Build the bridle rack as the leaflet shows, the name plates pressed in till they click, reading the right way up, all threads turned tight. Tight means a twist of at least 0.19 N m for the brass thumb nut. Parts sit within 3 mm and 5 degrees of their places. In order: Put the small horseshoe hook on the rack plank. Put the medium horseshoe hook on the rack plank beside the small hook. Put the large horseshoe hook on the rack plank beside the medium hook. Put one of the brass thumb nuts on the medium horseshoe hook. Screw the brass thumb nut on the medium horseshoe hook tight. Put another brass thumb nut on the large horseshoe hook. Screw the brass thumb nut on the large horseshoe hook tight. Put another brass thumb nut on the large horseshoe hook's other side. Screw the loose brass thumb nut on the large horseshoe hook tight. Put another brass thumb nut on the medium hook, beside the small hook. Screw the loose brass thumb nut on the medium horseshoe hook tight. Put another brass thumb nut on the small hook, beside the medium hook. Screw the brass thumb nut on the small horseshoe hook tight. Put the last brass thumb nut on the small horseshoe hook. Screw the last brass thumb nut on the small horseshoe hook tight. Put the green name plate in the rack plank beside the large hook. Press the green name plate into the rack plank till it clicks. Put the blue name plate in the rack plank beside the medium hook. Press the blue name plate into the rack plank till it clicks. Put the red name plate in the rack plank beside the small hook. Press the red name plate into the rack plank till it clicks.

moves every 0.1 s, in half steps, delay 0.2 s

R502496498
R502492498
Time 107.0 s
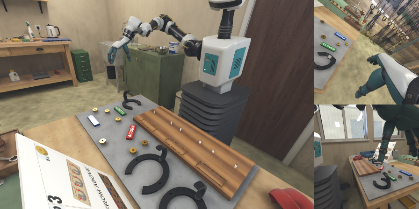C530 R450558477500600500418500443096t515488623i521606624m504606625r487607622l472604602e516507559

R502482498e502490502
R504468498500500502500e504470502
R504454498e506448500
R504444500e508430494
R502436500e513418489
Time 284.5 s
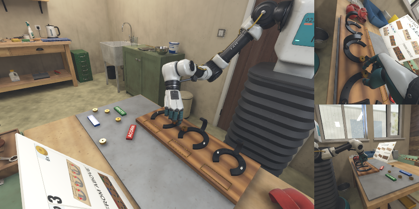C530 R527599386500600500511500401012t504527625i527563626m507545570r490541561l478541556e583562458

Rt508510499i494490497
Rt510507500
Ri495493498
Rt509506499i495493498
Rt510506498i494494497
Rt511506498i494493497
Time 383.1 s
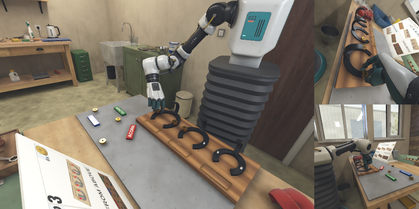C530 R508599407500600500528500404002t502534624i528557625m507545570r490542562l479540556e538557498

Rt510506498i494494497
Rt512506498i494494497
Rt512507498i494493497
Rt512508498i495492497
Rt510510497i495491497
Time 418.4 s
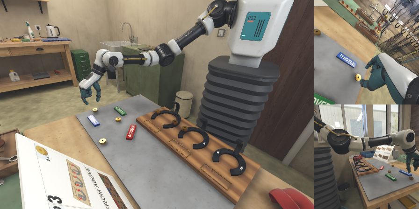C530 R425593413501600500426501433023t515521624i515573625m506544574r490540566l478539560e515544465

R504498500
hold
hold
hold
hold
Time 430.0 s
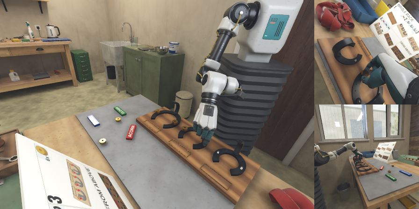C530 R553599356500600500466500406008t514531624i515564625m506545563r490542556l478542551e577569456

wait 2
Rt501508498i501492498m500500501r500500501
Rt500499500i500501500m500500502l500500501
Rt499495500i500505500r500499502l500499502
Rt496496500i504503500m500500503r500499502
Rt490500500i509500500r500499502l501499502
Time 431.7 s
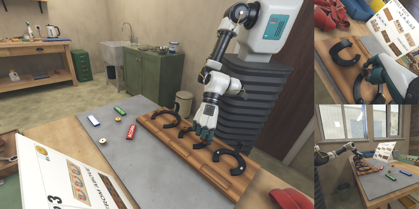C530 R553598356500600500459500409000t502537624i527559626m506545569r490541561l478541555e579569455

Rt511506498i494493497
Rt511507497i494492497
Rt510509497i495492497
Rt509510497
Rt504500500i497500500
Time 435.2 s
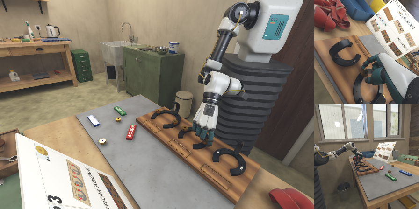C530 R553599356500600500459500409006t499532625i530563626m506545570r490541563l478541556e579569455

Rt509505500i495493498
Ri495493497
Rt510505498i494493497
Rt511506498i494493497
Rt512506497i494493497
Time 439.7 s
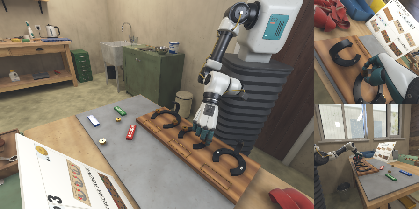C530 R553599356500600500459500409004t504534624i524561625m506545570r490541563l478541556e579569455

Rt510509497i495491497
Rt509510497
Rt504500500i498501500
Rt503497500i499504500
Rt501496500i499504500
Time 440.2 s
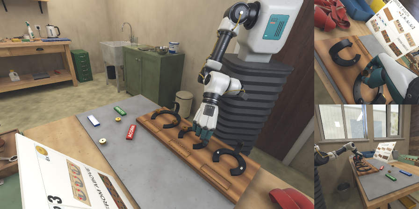C530 R553599356500600500459500409009t514530624i515564625m506545570r490541563l478541556e579569455

Rt497498500i503503500
Rt490501500i509500500
Rt485505500i513495500
Rt486508499i512492499
Rt494508499i506492499
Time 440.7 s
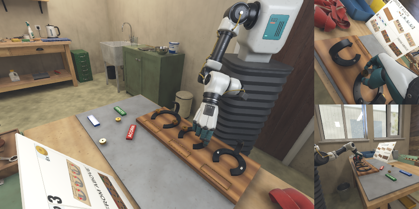C530 R553599356500600500459500409014t509528624i521568626m506545570r490541563l478541556e579569455

Rt502509499i499491499
Rt508510499i495490498
Rt509507500
Ri495493498
Rt509506499
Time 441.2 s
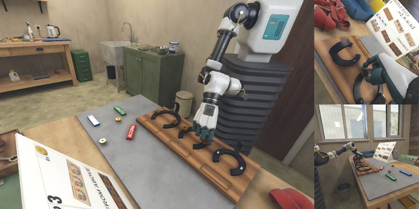C530 R553598356500600500459500409000t501537624i528559625m506545570r490541563l478541556e579569455

Rt510505498i495494497
Rt511505498i494494497
Rt511506498i493493497
Rt511508498i493492497
Rt511509497
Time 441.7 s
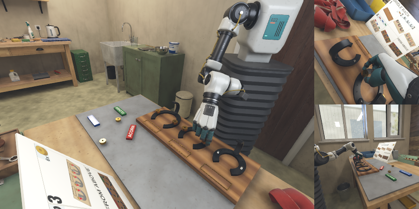C530 R553599356500600500459500409005t505533624i523562625m506545570r490541563l478541556e579569455

Rt510510497i497491497
Rt505501500i498500500
Rt504498500i499502500
Rt502496500i499504500
R504498500t500497499i501503499
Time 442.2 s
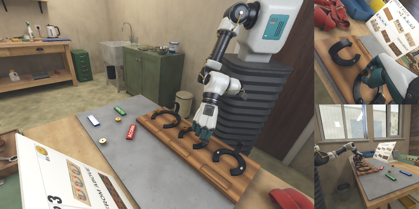C530 R552599356500600500459500409010t513530624i515566626m506545570r490541563l478541556e579569455

Rt493499499i507501499
Rt487503500i512497500
Rt485507500i514493500
Rt490509500i509492500
Rt499509499i502492499
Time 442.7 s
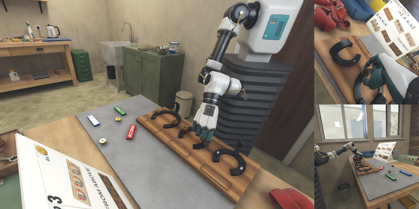C530 R553599356500600500459500409013t506528624i524567625m506545570r490541563l478541556e579569455

Rt506510499i496490498
Rt509510499i494490498
Rt509506500i495493498
Ri495493498
Rt510506499i495494497
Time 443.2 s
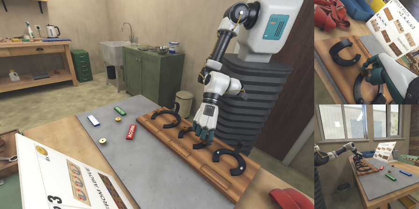C530 R553599356500600500459500409000t501537624i528559625m506545570r490541563l478541556e579569455

Rt510506498i494494497
Rt511506498i494493497
Rt511507497i494492497
Rt510508497i494491497
Rt509510497
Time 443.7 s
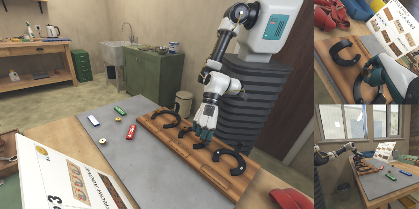C530 R553599356500600500459500409006t507533624i522563626m506545570r490541563l478541556e579569455

hold
Rt503499500i499501500
Rt502496500i499504500
Rt501496500i499504500
Rt495498499i503502499
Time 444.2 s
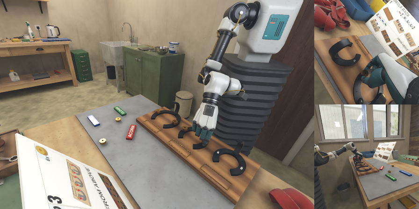C530 R552599356500600500459500409010t514530624i515565626m506545570r490541563l478541556e579569455

Rt489501500i510499500
Rt485506500i514495500
Rt487507500i512493500
Rt495509499i504492499
Rt503510499i497491498
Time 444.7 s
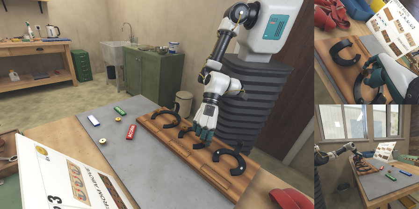C530 R553599356500600500459500409010t502530624i527565626m506545570r490541563l478541556e579569455

Rt508511499i494490498
Rt509506500
Ri496493498
Rt509505499i496494497
Rt510505498i495494497
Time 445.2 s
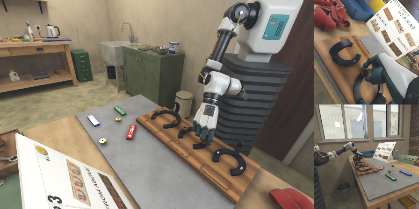C530 R553599356500600500459500409000t502537624i527559625m506545570r490541563l478541556e579569455

Rt510505498i494494497
Rt511506497i494493497
Rt511507497i494492497
Rt510509497i495492497
Rt509510497
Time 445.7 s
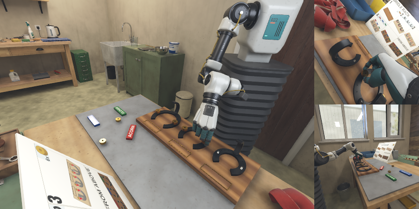C530 R553599356500600500459500409007t508532624i520563625m506545570r490541563l478541556e579569455

Rt504500500i498501500
Rt503497500i499503500
Rt502496500i499504500
Rt498497500i502503500
Rt491500500i507500500
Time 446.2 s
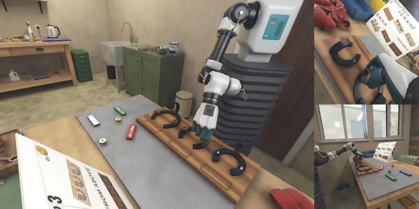C530 R553599356500600500459500409012t515529624i515566625m506545570r490541563l478541556e579569455

Rt486504500i513496500
Rt485507500i513493500
Rt492508500i508492500
Rt500509499i500492499
Rt507511499i495490498
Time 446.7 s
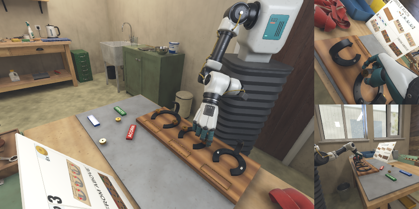C530 R553599356500600500459500409008t500531624i529563625m506545570r490541563l478541556e579569455

Rt509510499i494490497
Rt509505500i496493498
Rt509505499i496494497
Rt510505498i495494497
Rt510505498i494494497
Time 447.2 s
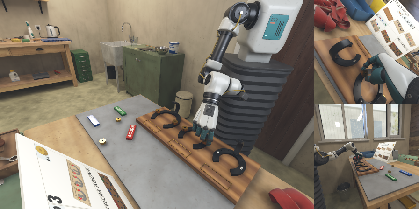C530 R553599356500600500459500409000t502537624i527559626m506545570r490541563l478541556e579569455

Rt511506498i494493497
Rt511507498i494493497
Rt511509497i494492497
Rt510510497
Rt508511497
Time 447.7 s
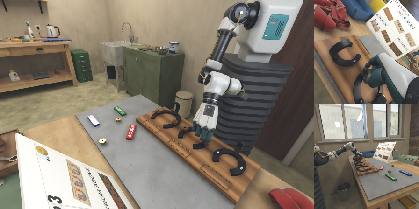C530 R553599356500600500459500409007t507532624i520563625m506545570r490541563l478541556e579569455

Rt504499500i499501500
Rt502496499i499504500
Rt501496500i500504500
Rt494498500i505502500
Rt488502500i511498500
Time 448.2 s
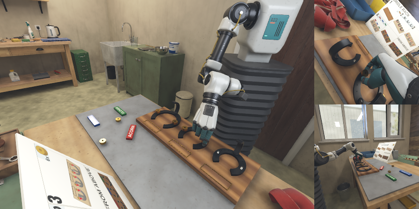C530 R553599356500600500459500409013t515528624i515567625m506545570r490541563l478541556e579569455

Rt485507500i514494500
Rt489509500i510492500
Rt497509499i503492499
Rt505510499i497490498
Rt508510498i494490497
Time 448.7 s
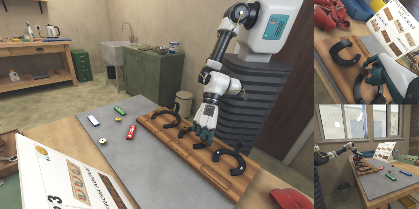C530 R553599356500600500459500409007t500532624i529563626m506545570r490541563l478541556e579569455

Rt509506500i495492498
Ri495493498
Rt509505499
Rt510506498i495493497
Rt511506498i494493497
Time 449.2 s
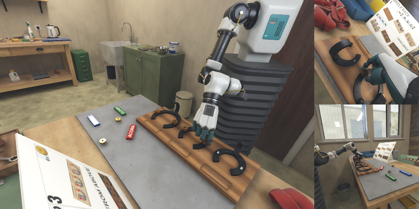C530 R553599356500600500459500409002t502536624i526560626m506545570r490541563l478541556e579569455

Rt512507498i494493497
Rt512508498i494492497
Rt511509497i495491497
R502498502t509510497
Rt504500499i498500499
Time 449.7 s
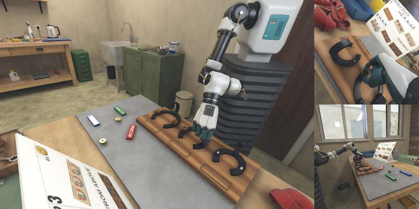C530 R553599356500600500459500409008t510531624i518564626m506545570r490541563l478541556e579569455

Rt503497500i499503500
Rt502496500i500504500
Rt497498500i503502500
Rt490501500i509500500
Rt485505500i513495500
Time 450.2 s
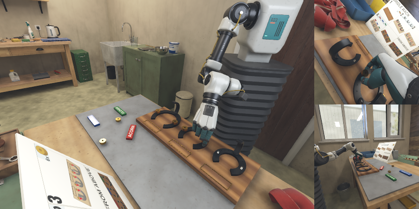C530 R553599357500600500459500409014t515527624i515568626m506545570r490541563l478541556e579569455

Rt486508500i512493500
Rt494508499i506492499
Rt502510499i499491498
Rt508510499i495490498
Rt509506500i494492498
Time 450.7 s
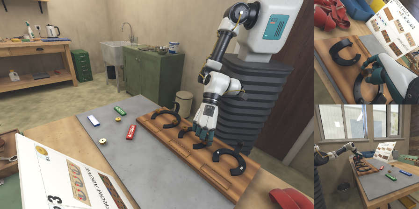C530 R553599356500600500459500409003t499535624i530561625m506545570r490541563l478541556e579569455

hold
Rt509506499i495493497
Rt510506498i495493497
Rt511506498i495493497
Rt511506498i494493497
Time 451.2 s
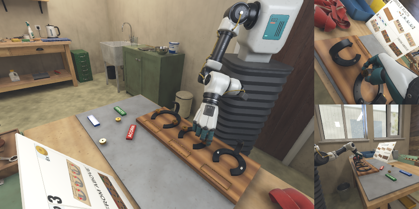C530 R553599356500600500459500409002t502536624i526561626m506545570r490541563l478541556e579569455

Rt512508498i494492497
Rt511508497i494491497
Rt510509497i497490497
Rt505500500i498499500
Rt504498500i500502500
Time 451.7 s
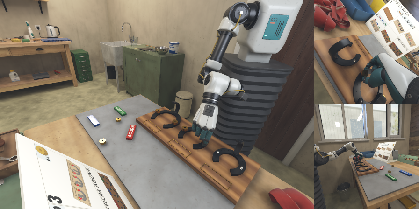C530 R552599356500600500459500409008t510532624i517565626m506545570r490541563l478541556e579569455

Rt503496500i500504500
Rt500497499i501503499
Rt493499499i506500499
Rt487503500i512496500
Rt485507500i513493500
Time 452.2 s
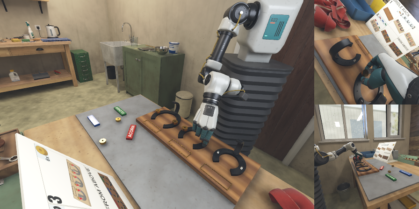C530 R553599357500600500459500409014t514527624i516569625m506545570r490541563l478541556e579569455

Rt490508500i509492500
Rt499509500i502492499
Rt506510499i496491498
Rt509510499i494490497
Rt509506500i495493498
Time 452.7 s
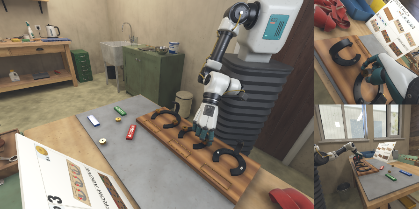C530 R553599356500600500459500409001t500536624i530559625m506545570r490541563l478541556e579569455

Rt509505500i495493498
Rt510505499i495493498
Rt510506498i495493497
Rt510506497i494493496
Rt511507497i494492496
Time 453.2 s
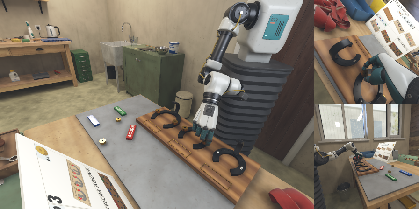C530 R553599356500600500459500409003t504535625i526561626m506545570r490541563l478541556e579569455

Rt510508497i494492497
Rt509509497
Rt507510497i498490498
Rt503499500i498501500
Rt502496500i499504500
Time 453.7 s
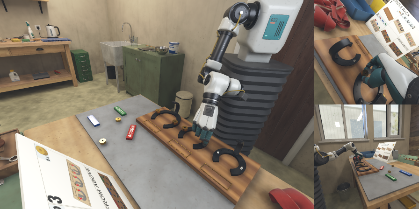C530 R552599356500600500459500409008t513531624i516564625m506545570r490541563l478541556e579569455

Rt500495500
Rt495497500i503502500
Rt489501500i510499500
Rt485506500i513495500
Rt487508500i512493500
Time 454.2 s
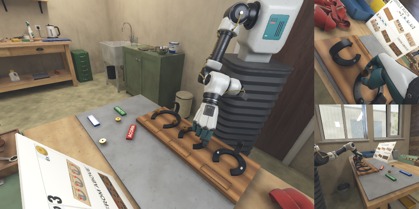C530 R553599356500600500459500409015t512527624i517568626m506545570r490541563l478541556e579569455

Rt495509499i505492499
Rt504510499i498491498
R502498500t509511499i494489498
Rt509506500i495492498
Ri495493498
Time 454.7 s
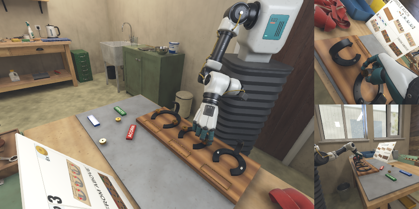C530 R553599356500600500459500409000t501538624i529559625m506545570r490541563l478541556e579569455

Rt509505499i496494497
Rt510505498i495494497
Rt511505498i495494497
Rt511506497i493494497
Rt511507497i494493497
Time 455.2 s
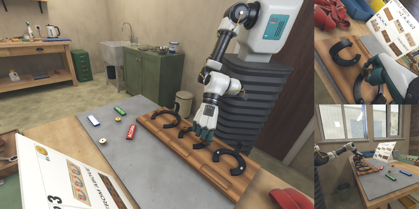C530 R553599356500600500459500409003t504535624i524561625m506545570r490541563l478541556e579569455

Rt511509497i495492497
hold
Rt504500500i498500500
Rt503497500i499503500
Rt502496500i499504500
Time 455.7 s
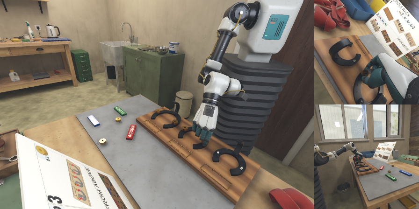C530 R552599356500600500459500409009t513531624i516564625m506545570r490541563l478541556e579569455

Rt498497500i501503500
Rt491500500i507500500
Rt486504500i513496500
Rt486508500i514493500
Rt492508500i508492500
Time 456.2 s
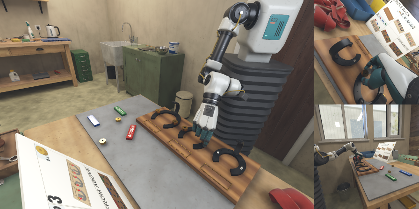C530 R553599356500600500459500409014t510527624i520568625m506545570r490541563l478541556e579569455

Rt500509499i500492499
Rt507510499i495490498
Rt509510499i494490497
Rt508505500i495493498
Rt509505499
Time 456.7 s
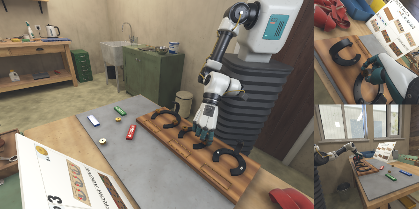C530 R553599356500600500459500409000t501537624i528559625m506545570r490541563l478541556e579569455

Ri495494497
Rt510505498i494494497
Rt511506498i493494497
Rt512507497i494493497
Rt512509497i495492497
